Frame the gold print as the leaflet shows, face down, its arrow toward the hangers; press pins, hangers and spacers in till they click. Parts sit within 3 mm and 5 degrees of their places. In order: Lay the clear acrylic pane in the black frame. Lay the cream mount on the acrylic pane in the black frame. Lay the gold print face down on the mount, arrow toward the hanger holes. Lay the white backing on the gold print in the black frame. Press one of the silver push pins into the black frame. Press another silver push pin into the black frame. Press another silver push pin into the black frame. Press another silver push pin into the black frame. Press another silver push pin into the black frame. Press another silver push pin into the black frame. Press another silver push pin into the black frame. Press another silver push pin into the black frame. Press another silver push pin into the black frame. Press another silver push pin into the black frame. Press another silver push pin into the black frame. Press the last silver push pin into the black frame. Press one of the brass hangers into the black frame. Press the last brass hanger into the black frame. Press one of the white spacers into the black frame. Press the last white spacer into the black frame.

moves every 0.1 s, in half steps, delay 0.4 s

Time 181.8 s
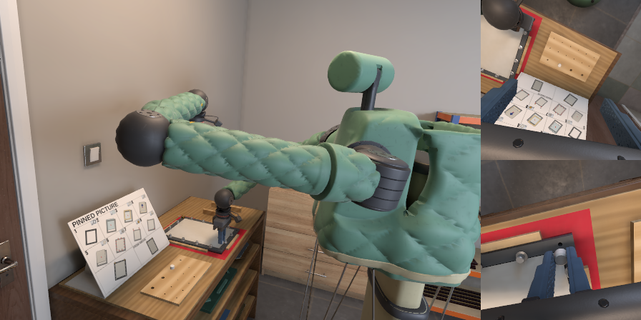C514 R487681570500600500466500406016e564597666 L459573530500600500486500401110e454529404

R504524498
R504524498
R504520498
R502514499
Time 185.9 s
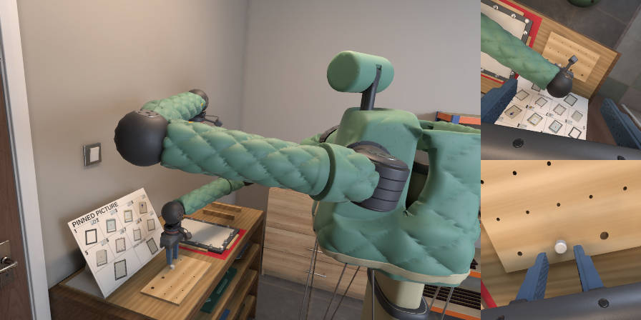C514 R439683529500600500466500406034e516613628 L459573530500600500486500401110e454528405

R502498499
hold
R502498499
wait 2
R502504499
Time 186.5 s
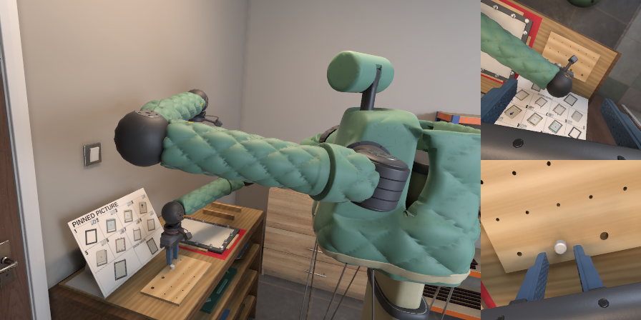C514 R439683529500600500466500406034e516613628 L459573529500600500486500401110e454528404

R502514499
R502522499
R501528497
R501524497499500503500
R501516497499498503466
R502504499
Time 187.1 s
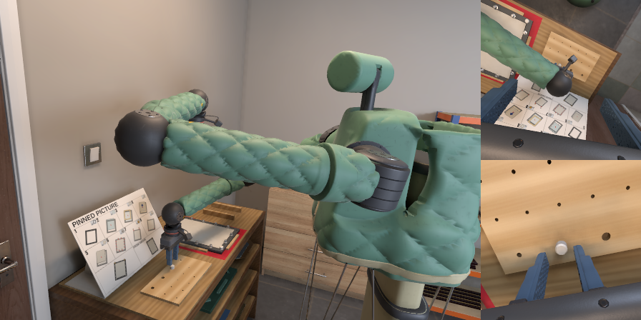C514 R439685529500600500466500406034e517614627 L459573530500600500486500401110e454528404

R504498498500500500500
hold
hold
hold
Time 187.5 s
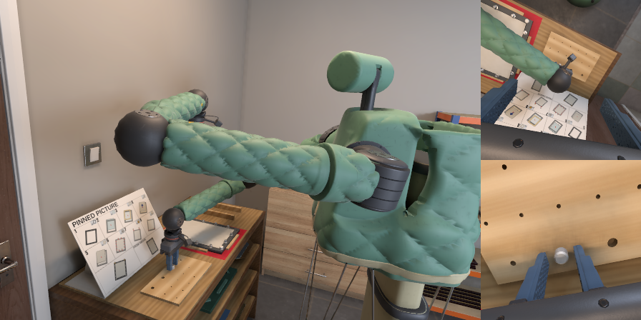C514 R439691530499600500467500406034e518616627 L459573530500600500486500401110e454528404

R501496497
R501484497
R502468499
R509450509e492476511
R520442521
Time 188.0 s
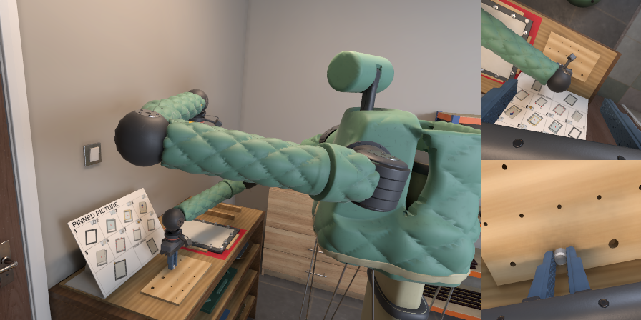C514 R439691530500600500467499406016e518617627 L459573530500600500486500401110e454528404

R543458552
R564484580
R574498595
R577500600e581474573
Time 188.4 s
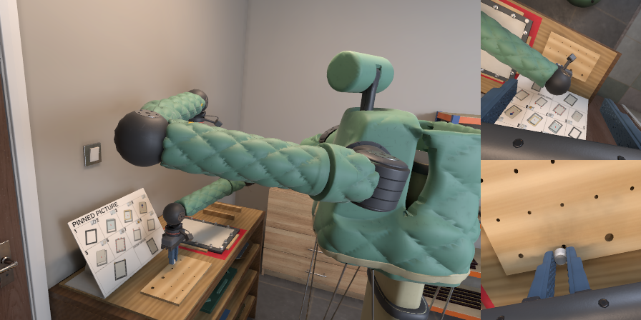C514 R440683531499600500467499406016e518614629 L459573529500600500486500401110e454528404

R576500598e581468569
R573500593e581470561
R573500593e585466560
R573498597e588460556
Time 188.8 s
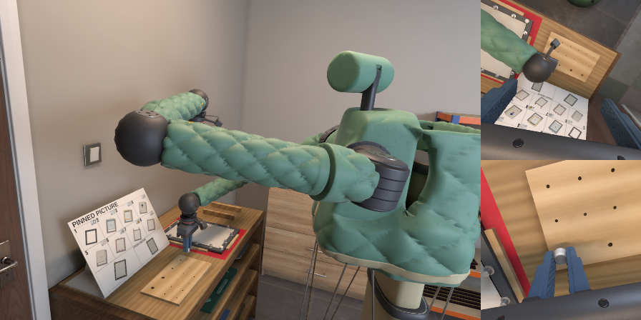C514 R454680549499600500467499406016e531609644 L459573530500600500486500401110e454528405

R576500598e590456552
R577500597
R576500598
R575500596
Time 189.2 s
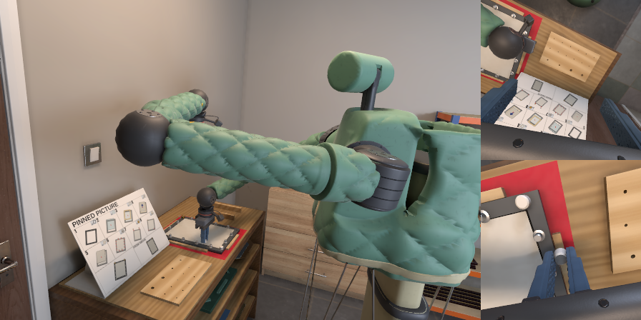C514 R469680571499600500467499406016e551600660 L459573529500600500486500401110e454528404

R573498597
R573500593501500497500
R566500583
R556498573
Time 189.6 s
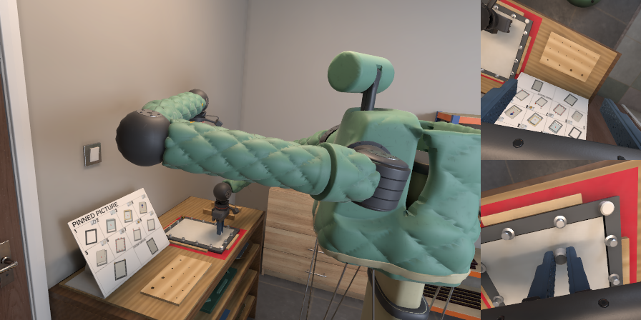C514 R486681594499600500467499406016e574589672 L459572530500600500486500401110e454528404

R539496550
R524498528
R511498512
R505498502
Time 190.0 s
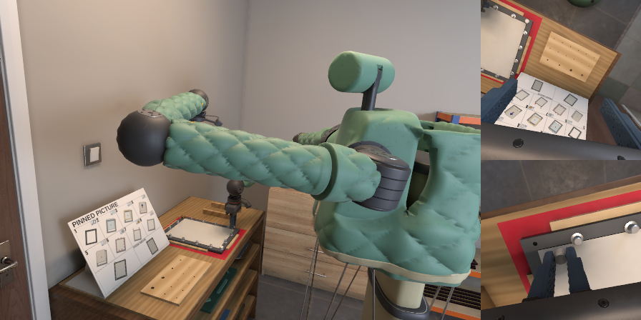C514 R501681614500600500467500406016e594576678 L459572530500600500486500401110e454529403

hold
R502496499
hold
hold
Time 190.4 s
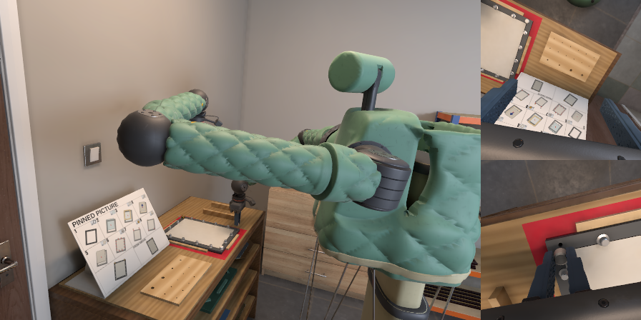C514 R505682620500600500467500406016e601570679 L459573530500600500486500401110e454529403

R503506496
R501516497
R501522497
R501524497
R503520496501500502500
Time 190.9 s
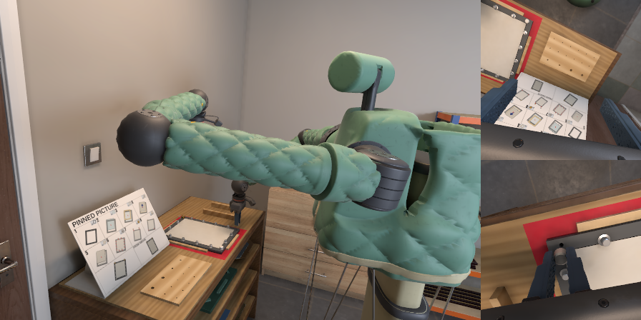C514 R505682620501600500467500406016e602570679 L459573530500600500486500401110e454529404

R503514496
R502506499
hold
hold
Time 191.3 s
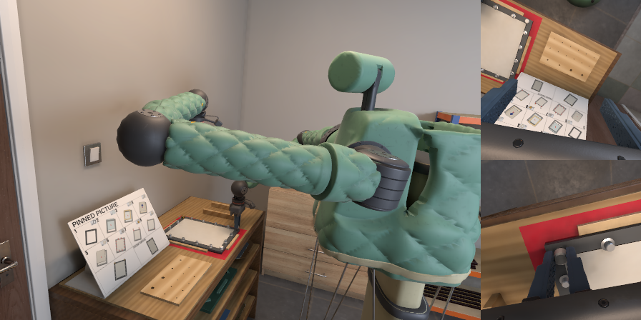C514 R505687620501600500467500406016e600572679 L459573530500600500486500401110e454529404

R504504498
R504510498e483508498
R505516497
R505520497
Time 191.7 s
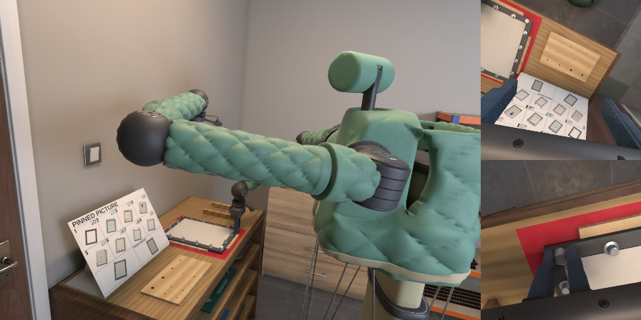C514 R505689620500600500467500406016e600573679 L459572530500600500486500401110e454529404

hold
hold
R507516496
hold
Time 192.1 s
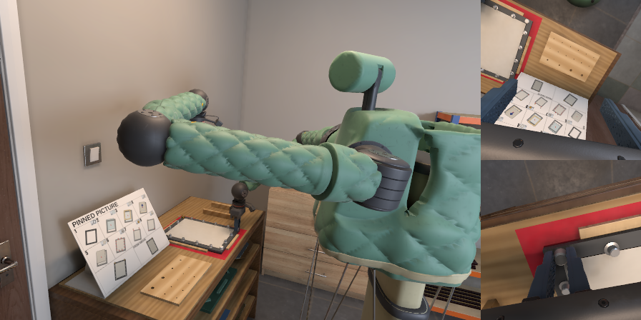C514 R505689620499600500467500406016e599573679 L459572529500600500486500401110e454529404

hold
R505504497
R504496498499500498515
hold
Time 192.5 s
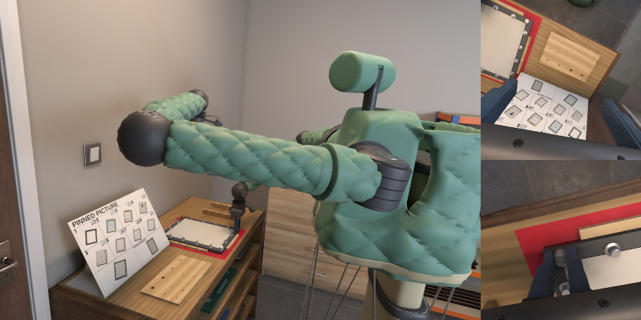C514 R505690620499600500467500406016e599573679 L459573530500600500486500401110e454529404

R502496499
hold
R503492496
R503480496
R501466497500500500506
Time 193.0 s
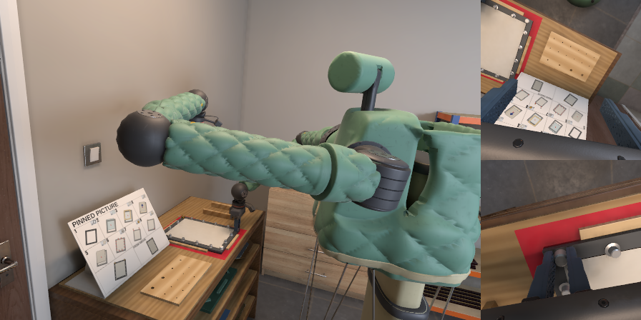C514 R505690620500600500467500406018e599573679 L459573530500600500486500401110e454529404

R507442496
R520422492500500500519
R537410485
R554406479500500500518
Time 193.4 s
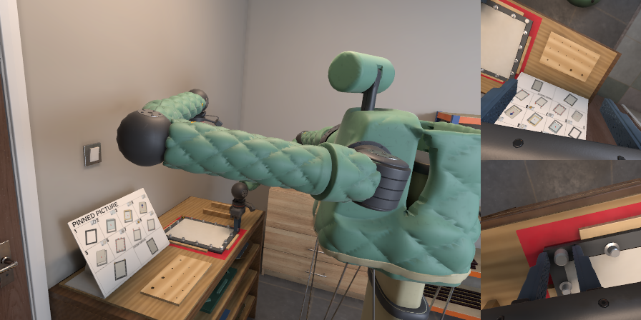C514 R506688620500600500467500406031e600572679 L459572530500600500486500401110e454529403

R558410477
R554418479500500500506
R539444484
R521464489
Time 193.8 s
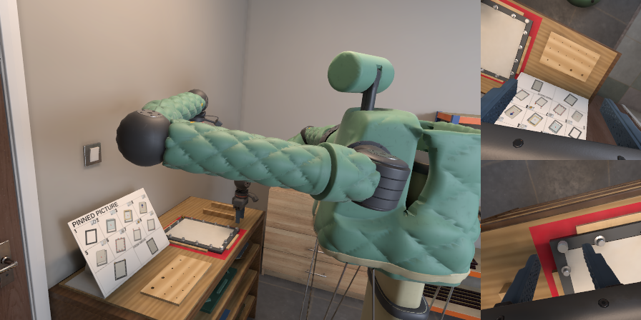C514 R510673618500600500466500406056e607564680 L459573530500600500486500401110e454529404

R511482494
R505492497
hold
hold
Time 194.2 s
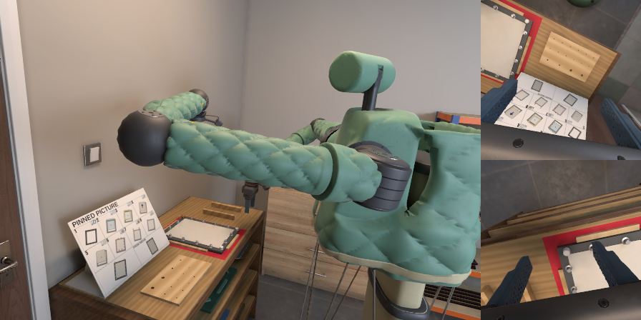C514 R521656614499600500467500406080e617553680 L459572529500600500486500401110e454529403

hold
hold
hold
hold
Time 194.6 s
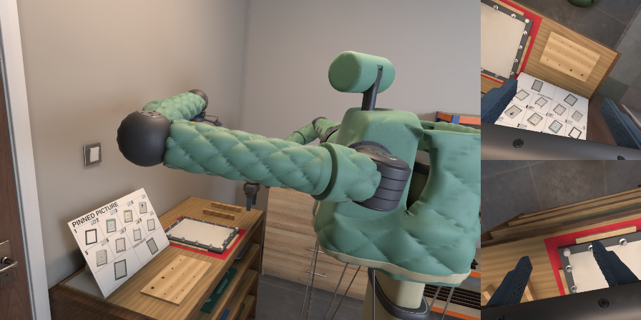C514 R522654614500600500467500406080e619552680 L459573530500600500486500401110e454529404

hold
hold
hold
hold
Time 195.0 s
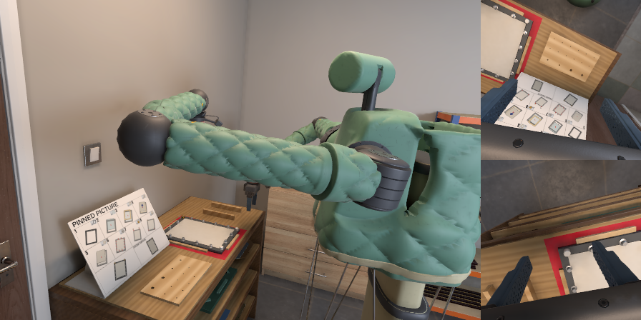C514 R522654614500600500466500406080e619552680 L459572530500600500486500401110e454529404

hold
hold
hold
hold
